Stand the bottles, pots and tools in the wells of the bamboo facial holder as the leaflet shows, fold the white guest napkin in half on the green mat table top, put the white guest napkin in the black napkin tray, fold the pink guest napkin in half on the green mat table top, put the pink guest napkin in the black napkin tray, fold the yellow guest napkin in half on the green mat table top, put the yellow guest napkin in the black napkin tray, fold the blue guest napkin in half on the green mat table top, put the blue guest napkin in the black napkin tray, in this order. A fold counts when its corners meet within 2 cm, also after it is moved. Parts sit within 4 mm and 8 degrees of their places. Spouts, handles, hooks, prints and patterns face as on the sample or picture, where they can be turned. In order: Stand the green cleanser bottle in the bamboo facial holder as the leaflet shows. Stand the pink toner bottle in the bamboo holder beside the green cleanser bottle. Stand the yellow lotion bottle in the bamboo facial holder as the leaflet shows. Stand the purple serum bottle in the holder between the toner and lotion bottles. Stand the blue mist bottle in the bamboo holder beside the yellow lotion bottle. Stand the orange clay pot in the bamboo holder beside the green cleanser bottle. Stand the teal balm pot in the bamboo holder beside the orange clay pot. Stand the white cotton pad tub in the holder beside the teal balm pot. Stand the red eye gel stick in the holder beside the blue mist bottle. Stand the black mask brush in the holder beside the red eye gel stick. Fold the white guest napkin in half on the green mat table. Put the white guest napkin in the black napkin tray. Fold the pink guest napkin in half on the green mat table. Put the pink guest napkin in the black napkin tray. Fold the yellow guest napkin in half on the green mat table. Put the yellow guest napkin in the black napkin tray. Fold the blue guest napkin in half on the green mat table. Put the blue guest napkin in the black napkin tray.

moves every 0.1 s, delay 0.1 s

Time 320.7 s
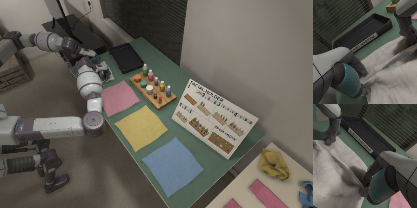C553 R395757515500600500567499574000t523549651i530568654m506567654e413716384 L368759553499600499411499454030t521454654i529405655m506404654e231707567

Lt500493499
hold
Lt500493499
Lt501490496i500506499m500503499
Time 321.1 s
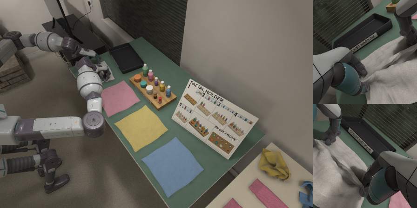C553 R395757515500600500567500574000t523549651i530568654m506567654e413716384 L368759553499600499411499454025t521450654i529405655m506404654e232707567

Lt502480492i500513498m500506499
Lt504474487i500519496m500510498
Lt503479490i500516496
L500501500i500512497m500506499
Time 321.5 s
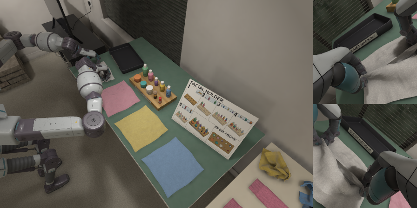C553 R395757515500600500567500574000t523549651i530568654m506567654e413716384 L368759553499600499411499454000t523433648i530414653m506411653e232707567

Lt502486494i500513497
Lt502486494m500504499
L501502500t502486494i500514497
L501503500t502486493
Lt502486493i499515496
L501504501499500501500m500505499
hold
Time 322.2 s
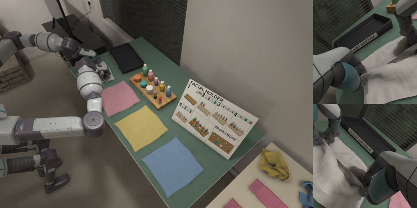C553 R395757515501600500567499574000t523549651i530568654m506567654e413716384 L368759553500600499411499454000t523431648i530412654m506412653e231707567

L500503501
Li500516496
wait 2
R503498501 L499497500501500501500
R505490503500501500500 L497489499501501500500
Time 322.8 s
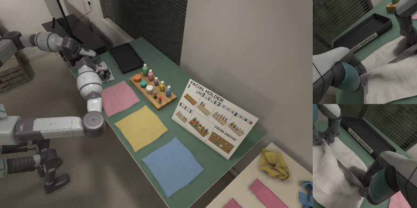C553 R395757515500600500567500574000t523549651i530568654m506567654e413716384 L367759553499600499411499454000t523431648i530412654m506413653e231707567

R508480505500502500500t501523491 L496478498t502485493
R508471506500502500500 L496470498501501500500
R508466507e502479508 L499466500
R508466506499501500500m501492496 L503467503
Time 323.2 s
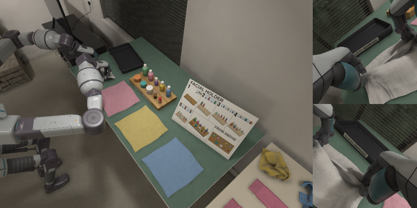C553 R398747517500600500568500573000t523549651i530568654m506566653e413711386 L366748552500600500411500455000t523431648i530412654m506413654e231704567

R508468506 L506468504e506485502
R507468506 L507468505m500505498
R507467506 L507468505
R507467505 L507468505
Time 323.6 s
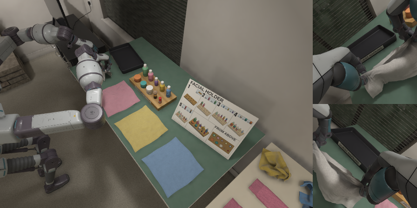C553 R401735519500600499569501573000t524549651i530568654m506566654e414705389 L369737554499600500411500455000t523431648i530412654m505413654e233699568

R507470504 L506470505i500518495
R506473504e500484504 L505474504
R504479504e500486503 L504479503
R503485503 L503485502
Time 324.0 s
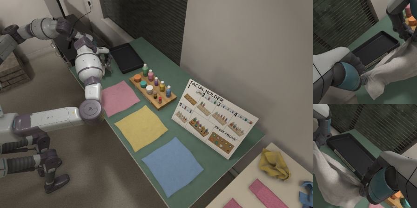C553 R404723521500600499569500573000t524549651i530568654m506566654e413699392 L371725556499600500411499455000t523431648i530412654m505413653e237696568

R501493501 L502493501
hold
hold
R500500500501500500500
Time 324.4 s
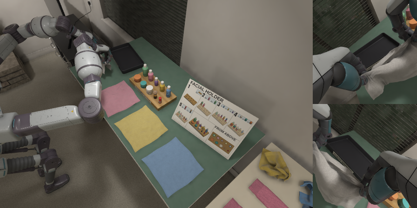C553 R404720521500600499569501573000t524549651i530568654m506566654e413696393 L372722556499600500411499455000t523431648i530412654m505413653e239694568

hold
hold
hold
hold
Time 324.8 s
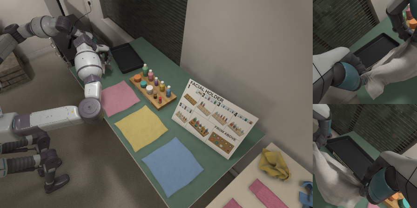C553 R404720521500600500569500573000t524549651i530568654m506566654e413696392 L372722556499600500411499455000t523431648i530412654m505413653e238694568

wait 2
R501500501 L500500501500500499500
R504502503502500498500 L504502504502500497500
R509504506504500495500 L508504507504500495500
R514506509506499492500 L513507511506501492500
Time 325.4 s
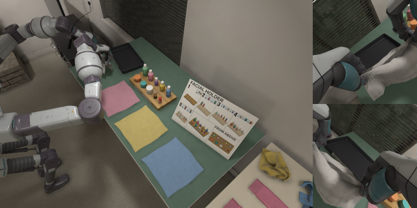C553 R405721522502600502569497573000t524549651i530568654m506566654e413697392 L373722557502600502411503455000t523431648i530412654m505413653e238694568

R517508512508499489500i499480492 L516510513507500489500e492508500
R517513512509500489500 L515514514508500488500
R514517510509500489500 L513517512509500488500
R508522505508500490500t502524490m500491496e501515490 L507522506508500489500
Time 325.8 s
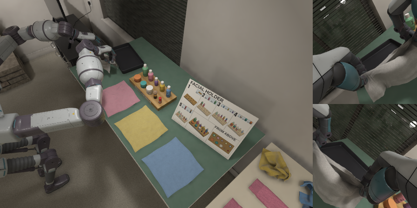C553 R413725528518598513566478571000t523549652i529568655m506566654e414702390 L380728563518598513413522457000t523431648i530412654m505413653e235699568

R501525499507500490500e501516488 L501527500507500491500
R494527494507500491500e500519487 L494528496506500492500
R490525492506500492500e500521487 L491527494506500492500
R487523489504500494500e500518487 L488524491505500493500
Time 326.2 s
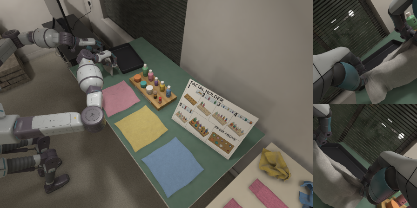C553 R412735527530593522563463569000t523549652i529568655m506565653e414709385 L380738563530593521416536459000t523431648i531412654m505413653e229706567

R484520488503500497500i500480491e499515491 L485522489503500496500
R482516487e499511491 L483517487502500498500
R481514485500500499500e500509492 L481514486501500499500
R481512484500500499500e500508492 L480512484
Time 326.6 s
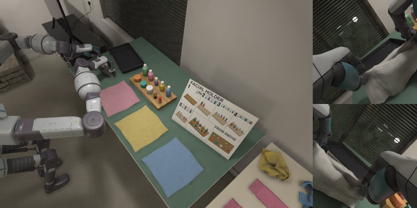C553 R406742522533591525562460568000t522549652i527568654m505565654e414714382 L374745558533591525418541461000t523431648i531412654m505413653e223709566

R480511484e500508492 L479512484
R480510485e499507494 L480511485500500500500
R480510485500500500500e499507494 L480510485
R480510484e499507494 L479510485500500500500
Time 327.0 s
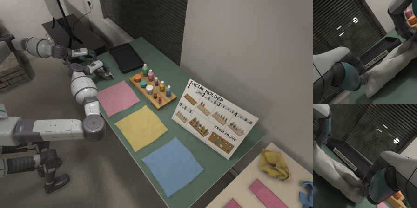C553 R397746515534591525561458567000t522549652i526568654m505565654e413718378 L365750551534591525418542461000t523431648i531412654m505413653e214711565

R480509484e499506495 L479509484
R480508484e499506496 L479509484
R480507484e499506497 L480508484
R481507485e499506497 L481508486
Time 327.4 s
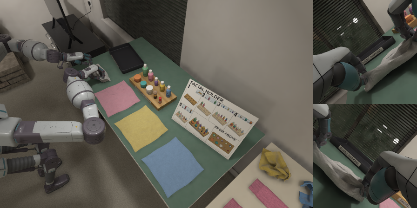C553 R390749510534591526561458567000t522549652i526568654m505565654e413720376 L357753546534591525418542461000t523431648i531412654m505413653e209711564

R483507487e499505498 L483507487
R487505490 L486505490
R490504493 L490504493
R495502496 L495502496
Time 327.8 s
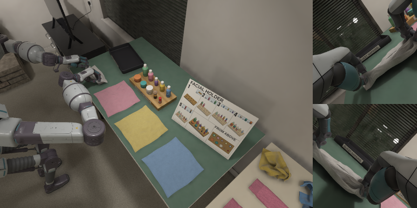C553 R383752505534591526561458567000t522549652i526568654m505565654e412722375 L350755541534591525418542461000t523431648i531412654m505413653e202711562

hold
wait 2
Ri502480492 Li499517496
Rt501511495i502492496m501502499 Lt500501499i499511497m501501499
R500499500t500488501i503513500m500520501 Lt499527505i499499500m500494501
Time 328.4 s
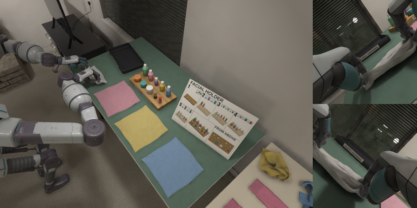C553 R382752504534591525561459567000t522549652i527568654m505565654e412723375 L350755540534591525418542461000t523431648i531412654m505413653e202711562

Rt499471502i503527501m500526501 Lt499542505i500491500m500489501
Rt499466502i502526501m500522501 Lt499548504i500486501
Rt499477501i501520500m500517500 Lt499532501i500490501
Rt500491500 Lt499515499i500497500
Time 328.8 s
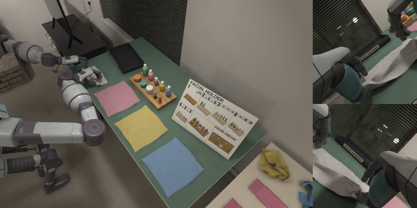C553 R383752504534591525561459567043t522526653i530590655m506589655e412723375 L350755540534591525418542461042t522467654i530405654m506404654e202711562

Lt499509500
Lt500508500
Lt500508500
Rt500501500 L499502500t500509500
Lt500509501
R499500500 L499501499t500509501
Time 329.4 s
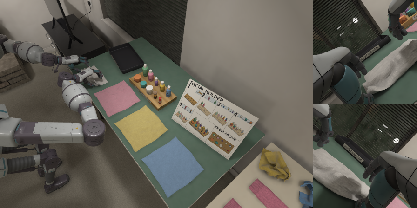C553 R383752504534591525561459567061t522517653i530598654m506598654e412723375 L350755540534591525418542461057t522480652i530402654m506402654e202711562

R499499500 L499501499t499509501
Lt499509501
R500499500 L499501499
R500499500 Lt500509500
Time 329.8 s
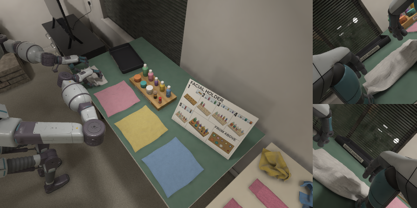C553 R382752504534591525561459567060t522518653i530598654m506598654e412723375 L350755540534591525418542461059t521481653i530402654m506402654e202711562

Lt500508500
R499499499 L499501500
hold
R499499499 L498501499
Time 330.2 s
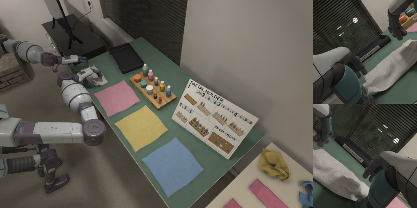C553 R382751504534591525561459567060t522518653i530598654m506598654e412722375 L350754540534591525418542461061t521484653i530402654m506402654e202711562

R497498497499500501500 L495499497499500501500t500505500
R494495495498500502500 L491496495498500502500
R492490493497500504500 L489490494497500504500t500503500
R491485492496500505500e502489503 L490484494496500506500t500496500
